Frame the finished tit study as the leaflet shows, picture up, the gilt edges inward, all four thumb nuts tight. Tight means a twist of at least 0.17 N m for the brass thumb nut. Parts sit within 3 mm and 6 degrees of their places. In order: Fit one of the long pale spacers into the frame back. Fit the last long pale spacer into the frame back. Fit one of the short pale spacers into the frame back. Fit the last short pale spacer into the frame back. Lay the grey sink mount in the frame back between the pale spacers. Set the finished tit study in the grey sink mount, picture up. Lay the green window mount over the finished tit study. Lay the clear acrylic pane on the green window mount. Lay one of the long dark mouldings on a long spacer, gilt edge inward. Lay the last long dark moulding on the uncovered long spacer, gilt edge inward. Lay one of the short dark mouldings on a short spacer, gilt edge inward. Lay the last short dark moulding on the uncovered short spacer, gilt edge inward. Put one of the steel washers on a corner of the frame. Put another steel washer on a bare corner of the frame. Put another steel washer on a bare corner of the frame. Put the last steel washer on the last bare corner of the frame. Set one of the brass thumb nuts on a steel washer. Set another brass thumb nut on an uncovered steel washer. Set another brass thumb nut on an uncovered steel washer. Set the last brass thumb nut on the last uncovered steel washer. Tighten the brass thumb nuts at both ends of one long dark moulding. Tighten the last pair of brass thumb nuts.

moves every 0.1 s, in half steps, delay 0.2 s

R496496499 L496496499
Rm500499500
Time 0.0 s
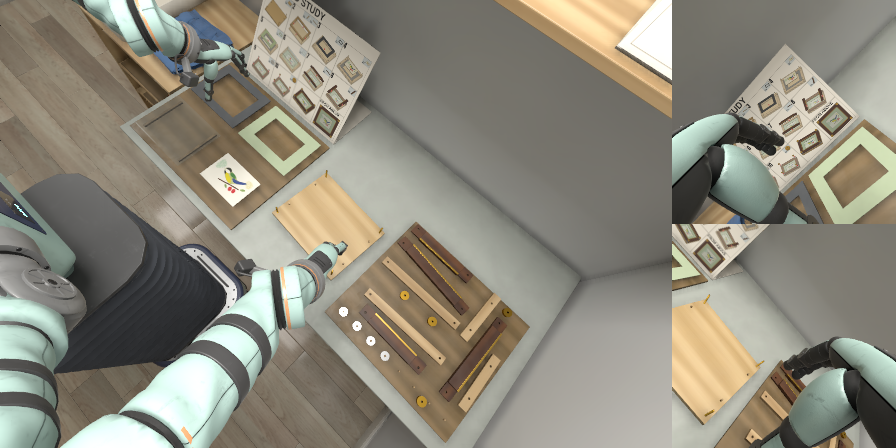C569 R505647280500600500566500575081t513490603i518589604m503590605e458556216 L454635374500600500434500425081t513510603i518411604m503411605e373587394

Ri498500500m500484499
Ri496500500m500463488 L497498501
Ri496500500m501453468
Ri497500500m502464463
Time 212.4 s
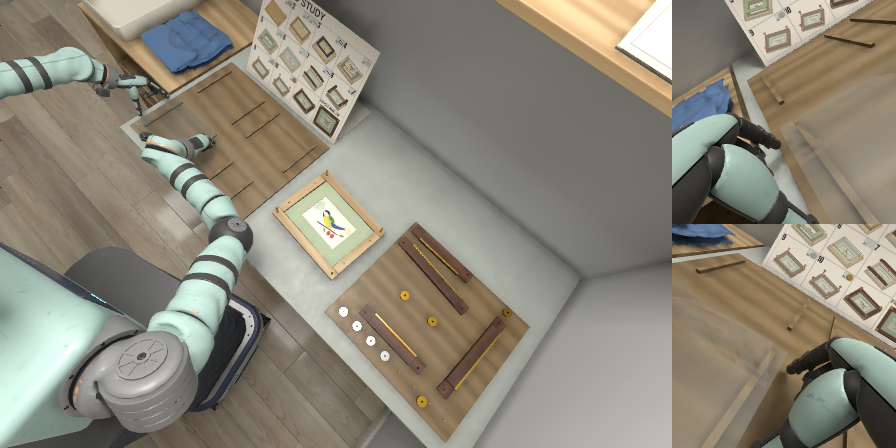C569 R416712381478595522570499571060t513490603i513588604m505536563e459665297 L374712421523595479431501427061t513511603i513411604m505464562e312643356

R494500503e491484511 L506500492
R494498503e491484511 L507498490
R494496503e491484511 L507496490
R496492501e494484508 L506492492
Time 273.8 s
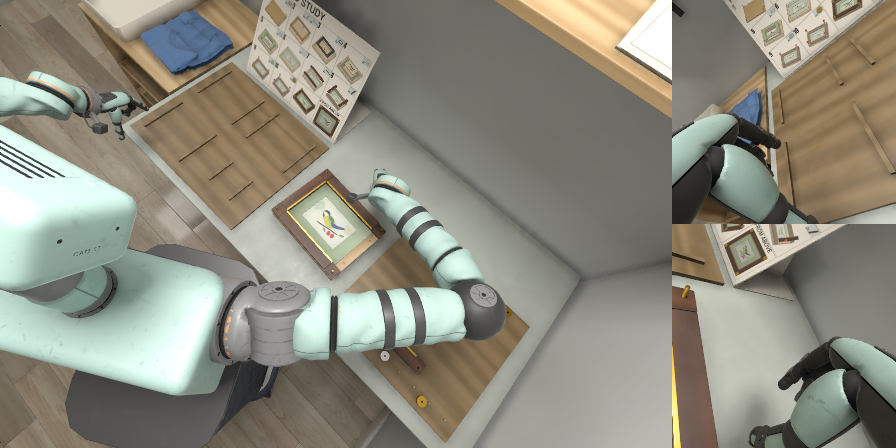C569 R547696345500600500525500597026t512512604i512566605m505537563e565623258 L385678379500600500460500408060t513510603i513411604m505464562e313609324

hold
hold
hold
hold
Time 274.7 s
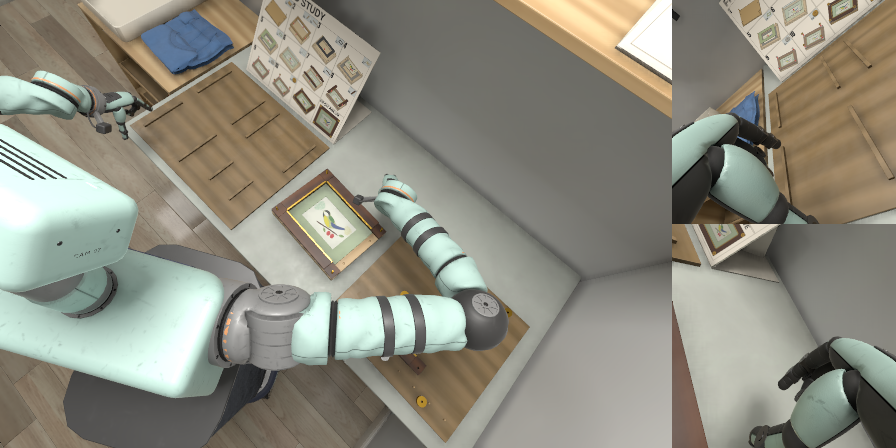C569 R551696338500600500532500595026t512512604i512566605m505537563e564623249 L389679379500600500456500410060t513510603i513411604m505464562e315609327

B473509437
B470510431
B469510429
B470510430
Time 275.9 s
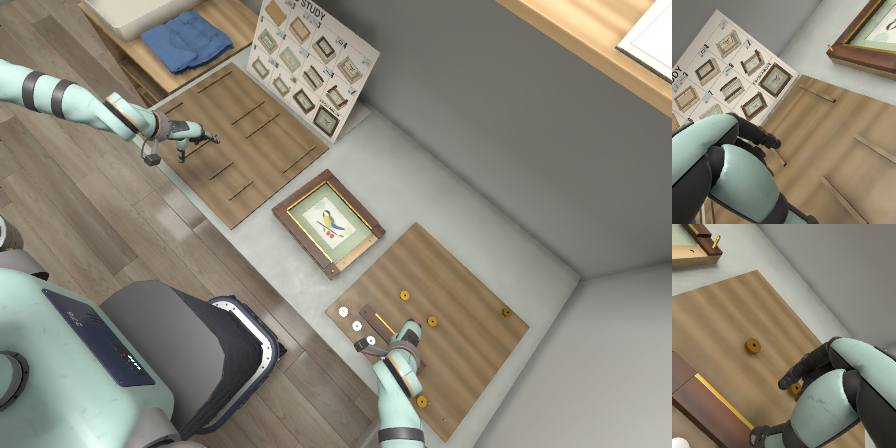C569 R555696252500600500571500571026t512512604i512566605m505537563e528623167 L429678361500600500421500439060t513510603i513411604m505464562e340609348

R498546492500502500500
R496552485
R494552487
R498540492
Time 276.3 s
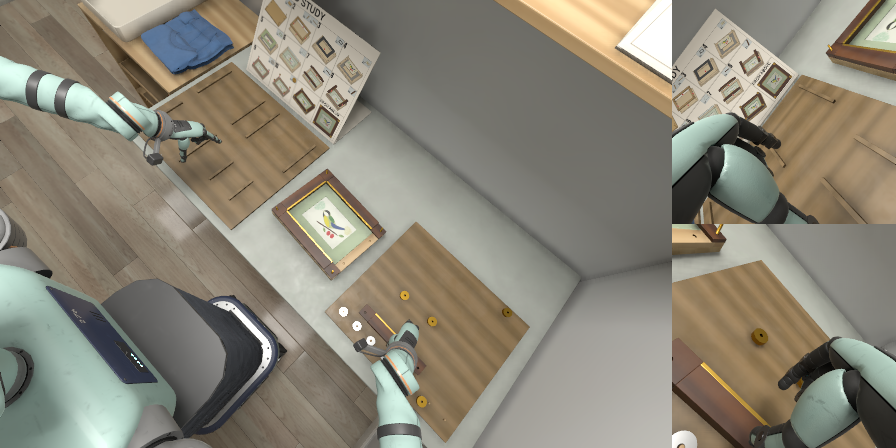C569 R555706250500600500571500570026t512512604i512566605m505537563e529628168 L429678361500600500420500439060t513510603i513411604m505464562e340609347

R499526497
R498518499
R497514498t500503500i500497500
R498506499t500505500i500494500
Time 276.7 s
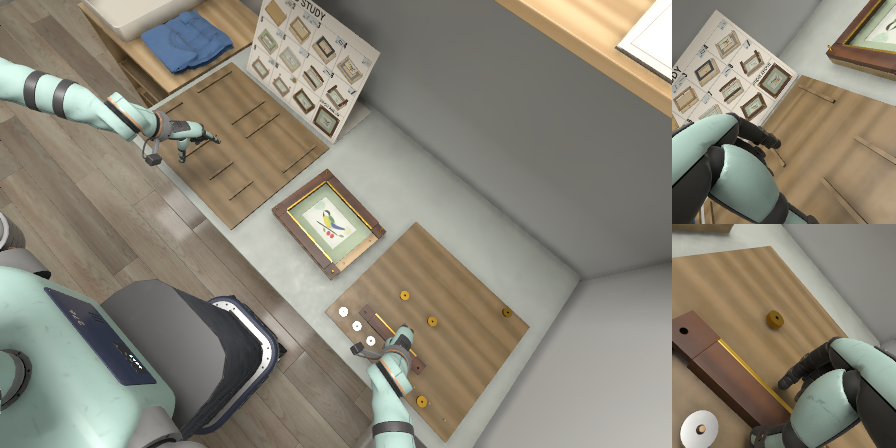C569 R555712250500600500571500570026t512512604i512566605m505537563e529633168 L429678361500600500420500439060t513510603i513411604m505464562e340609347

R498502499t500505500
Rt500504500i500494500
Rt500504500i500494500
Rt500504500i500494500
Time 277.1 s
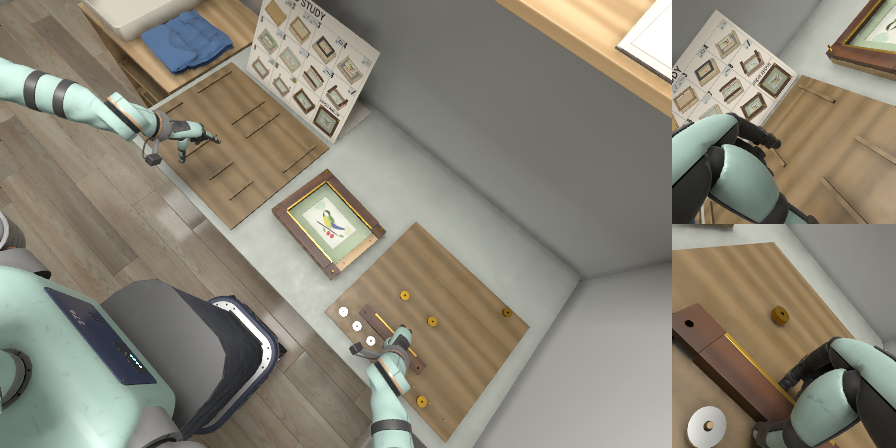C569 R555713250500600500571500570019t513517604i512560606m505537563e529634168 L429678361500600500420500439060t513510603i513411604m505464562e340609347

Rt500502500i500496499
R498496499t501507499i502492498m500500498
R498488499t501512497i502488496m500500497
R498476499
R498460499t501514497i501487497m500500497
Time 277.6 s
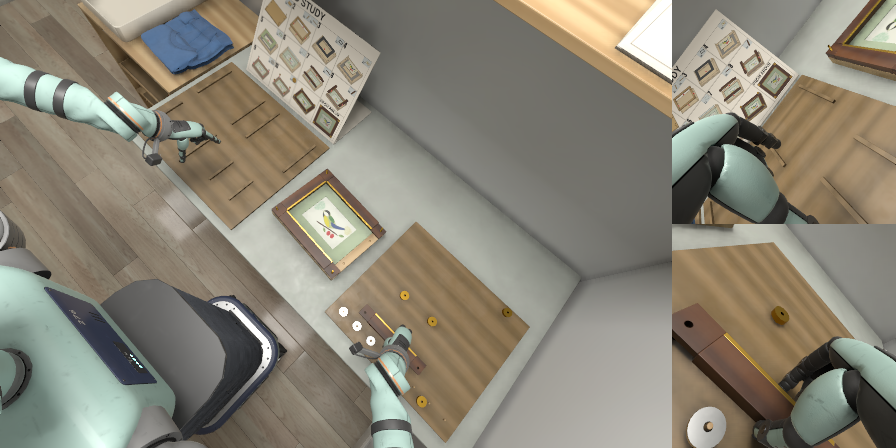C569 R555712250500600500571500570017t513518604i513558605m505537560e529633168 L429678361500600500420500439060t513510603i513411604m505464562e340609347

R498448499
R498440499m500500497
R498440499
R498462499
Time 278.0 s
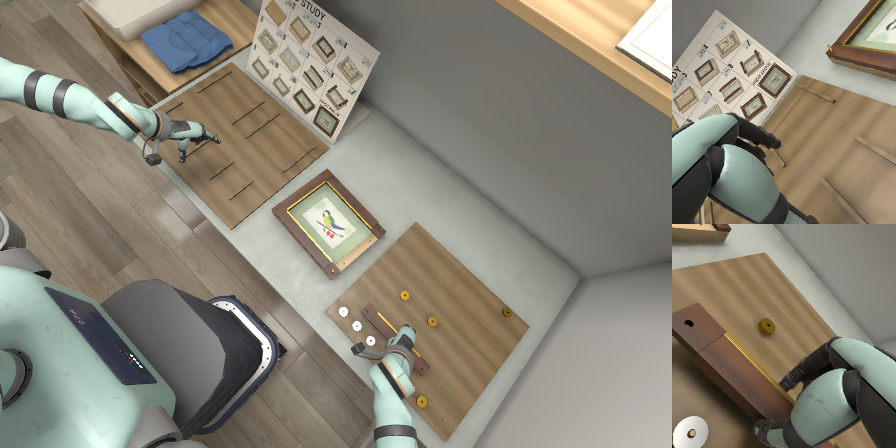C569 R555702250500600500571500570016t513518604i513558605m505537558e528627167 L429678361500600500420500439060t513510603i513411604m505464562e340609347

Rt501513497m500500498
R498496499
hold
R497496505500496500500m500500498
R484494535500474500500
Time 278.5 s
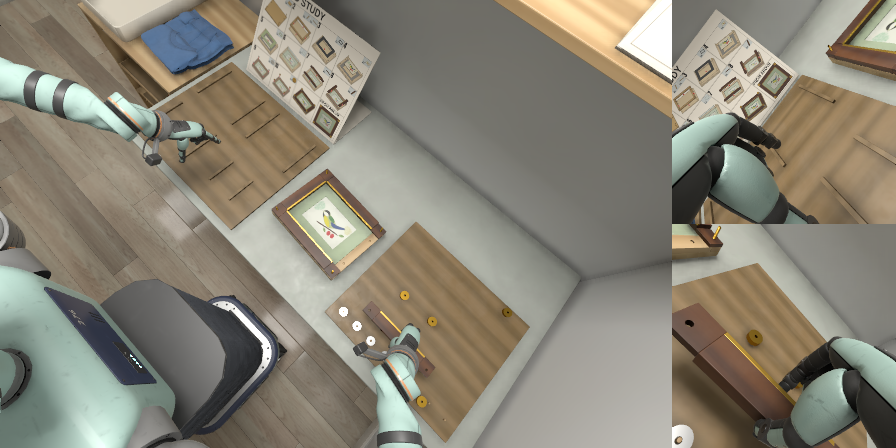C569 R555698250500600500571500570016t513518604i512558605m505537555e528624166 L429678361500600500420500439060t513510603i513411604m505464562e340609347

R471494565500450500500
R467494579500438500500
R466494583500436500500
R466492583500436500500
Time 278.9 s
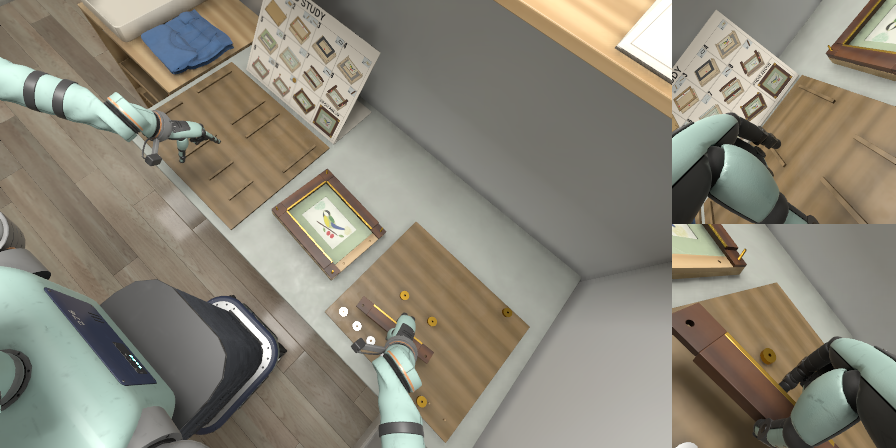C569 R550698262500600500546501589016t513518604i512558605m505537553e531628172 L429678361500600500420500439060t513510603i513411604m505464562e340609347

R466492581500436500500
R466492581500438500500
R466492581500438500500
R465492582502436501500
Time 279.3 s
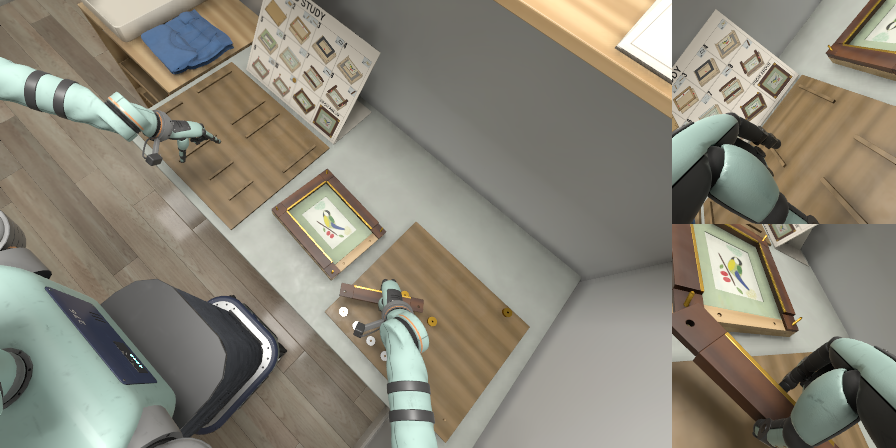C569 R544697278500600499505501600016t513518604i512558605m505537553e535634188 L429678361500600500420500439060t513510603i513411604m505464562e340609347

R465494582502436501500
R466494581500436500500
R469498576501440498500
R476514558501454498500
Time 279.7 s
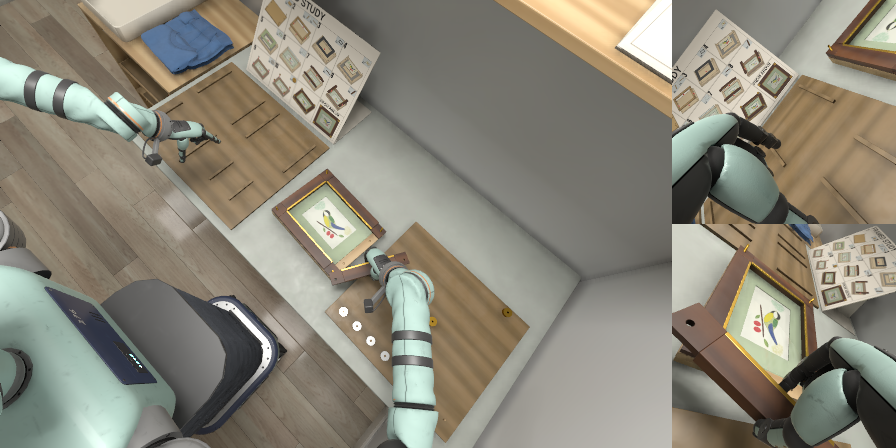C569 R537696296499600498458501591016t513518604i512558606m505537553e534641210 L429678361500600500420500439060t513510603i513411604m505464562e340609347

R481528536500472500500
R490520515500488500500
R497506501501496498500
hold
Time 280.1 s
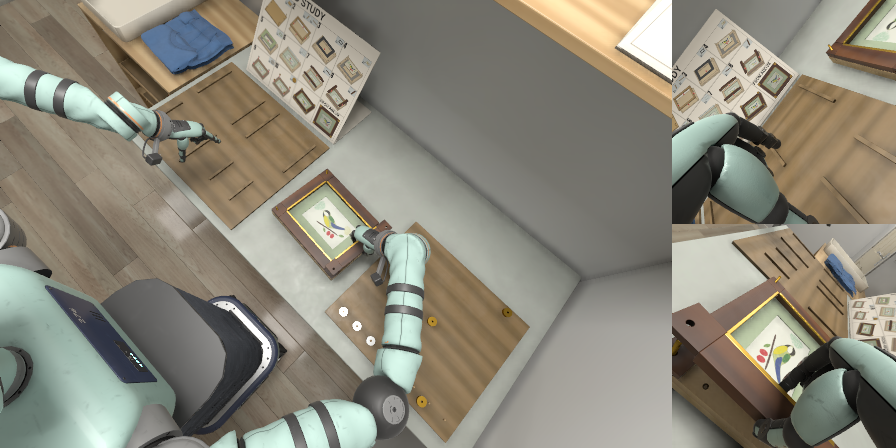C569 R532701308499600498433501574016t513518604i512558606m505537553e530646224 L429679361500600500420500439060t513510603i513411604m505464562e340609347

hold
hold
hold
R499502497503500499500
